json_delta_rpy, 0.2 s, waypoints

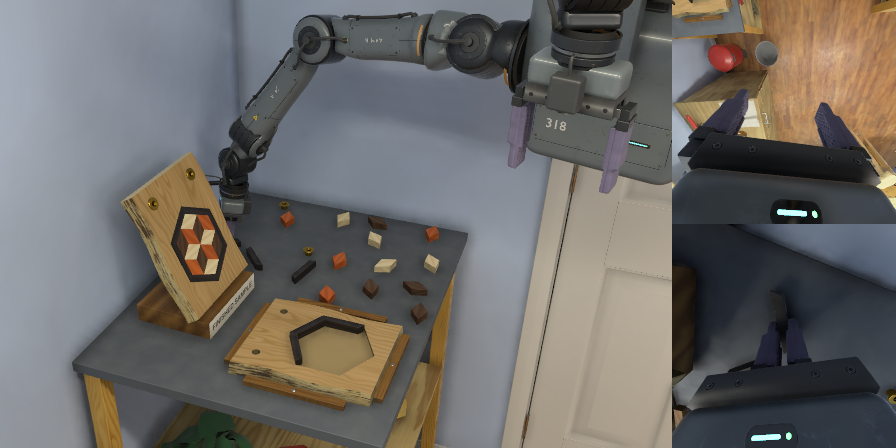R 135 -801 874, 12 -12 -98, -72 -69 0, 14. L 530 72 1472, 0 0 -100, 0 100 0, 94. Base. Camera 1312 288 1839, -72 -48 -50, -56 83 2

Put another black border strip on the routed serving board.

{"right": {"position": {"x": 5.1, "y": 8.2, "z": 21.8}, "rotation": {"roll": 0.0, "pitch": 0.0, "yaw": -0.5}, "grip": 0.00}, "left": {"position": {"x": 0.0, "y": -0.1, "z": 0.1}}, "base": {"forward": 0.0, "left": 0.1, "turn_left": 0.0}}
